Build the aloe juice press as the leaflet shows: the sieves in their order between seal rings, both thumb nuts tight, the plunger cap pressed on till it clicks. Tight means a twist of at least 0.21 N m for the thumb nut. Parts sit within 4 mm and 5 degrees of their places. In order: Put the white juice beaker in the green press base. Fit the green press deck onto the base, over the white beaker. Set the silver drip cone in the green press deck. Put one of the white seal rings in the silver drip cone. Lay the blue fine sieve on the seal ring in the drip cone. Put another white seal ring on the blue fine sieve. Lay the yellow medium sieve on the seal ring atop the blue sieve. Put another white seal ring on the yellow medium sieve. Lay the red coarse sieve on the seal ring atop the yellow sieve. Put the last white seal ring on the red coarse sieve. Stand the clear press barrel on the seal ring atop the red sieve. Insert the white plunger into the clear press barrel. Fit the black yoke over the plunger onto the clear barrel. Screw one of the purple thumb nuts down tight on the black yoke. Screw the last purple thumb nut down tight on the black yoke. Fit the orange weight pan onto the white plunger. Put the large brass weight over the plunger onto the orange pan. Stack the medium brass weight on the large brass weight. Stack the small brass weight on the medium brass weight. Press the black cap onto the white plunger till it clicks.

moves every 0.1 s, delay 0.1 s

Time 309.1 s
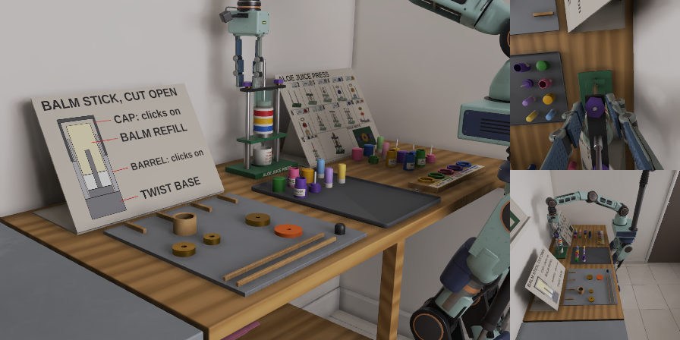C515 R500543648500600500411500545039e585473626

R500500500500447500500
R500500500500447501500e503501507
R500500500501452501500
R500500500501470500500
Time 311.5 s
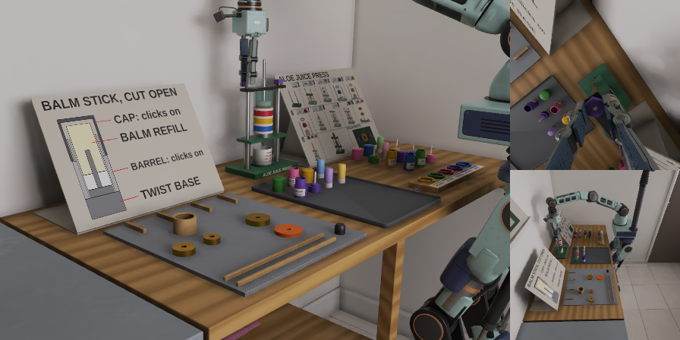C515 R500543648500600500467500594027e585472625

R500500500499552499500
R500500500500553500500
R500500500500552500500
R500500500500552500500e500500499
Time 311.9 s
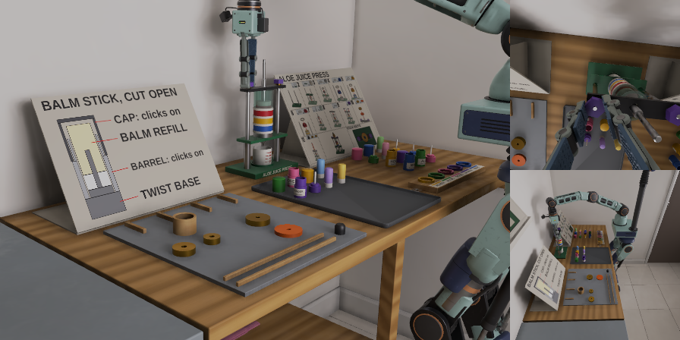C515 R500543648500600500545500589027e584472623

R500500500499552500500
R500500500499552500500
R500500500500553500500
R500500500500552500500
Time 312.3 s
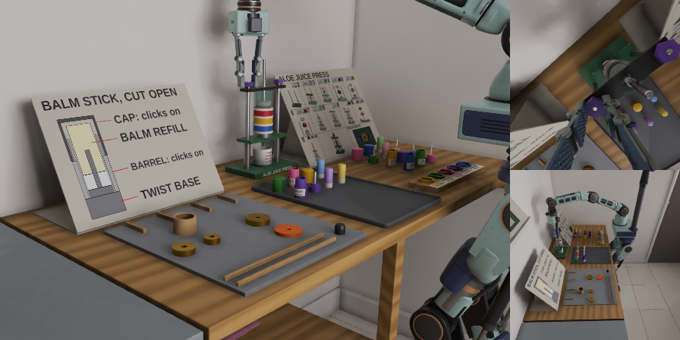C515 R500543648500600500595500530027e584472622

R500500500499553500500
R500500500499553500500
R500500500500553500500
R500500500500552500500
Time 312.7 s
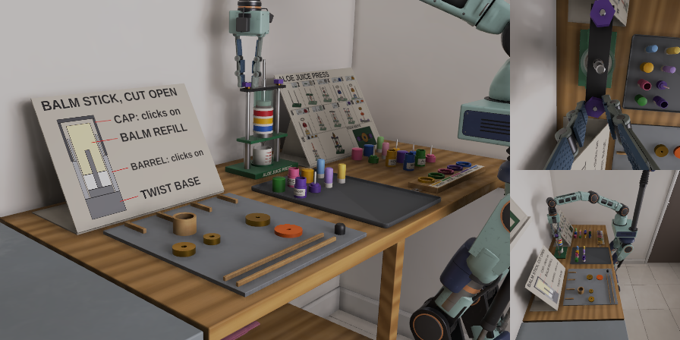C515 R500543648500600500588500452027e583471620

R500500500500553500500
R500500500499553499500
R500500500499549499500
R500500500500530500500
